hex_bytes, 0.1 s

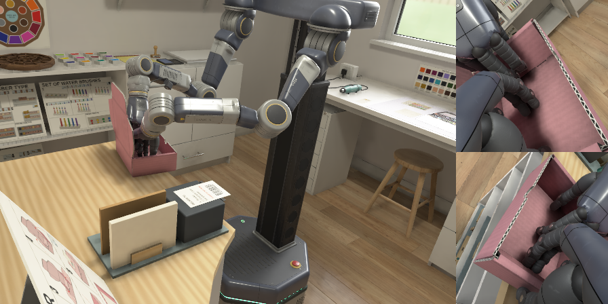R -241 534 1143, -23 97 8, 42 17 -89, 24, tips 15 29 124, 23 67 125, 7 68 124, -10 41 63, -22 39 58. L -192 551 1038, -4 100 -1, 52 1 -85, 47, tips 15 -16 124, 24 -79 126, 6 -77 125, -9 -40 65, -21 -40 59. Base. Camera 1389, 5 43 90, 99 -10 0

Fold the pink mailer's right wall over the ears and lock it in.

7FC7F78027D57FB807EED7FB8117FF8017F37FB8057EF7FF80080080080080080080080080080080080084B800800800800800800800800800800800800800800800800800800
